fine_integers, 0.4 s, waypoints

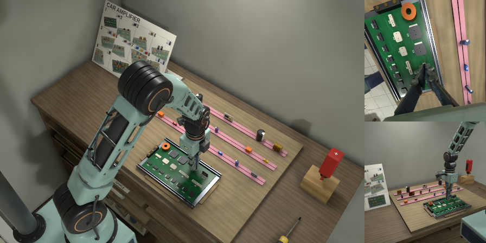R 453 -40 61, 0 0 -100, 100 -1 0, 3. Base. Camera -132 -469 1170, 49 41 -77, 63 -77 0
45269,-4035,6098,-22301,-22116,31,318,0,0,0

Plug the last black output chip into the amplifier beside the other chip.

45267,-4035,6003,-22321,-22089,21,0,8,0,0
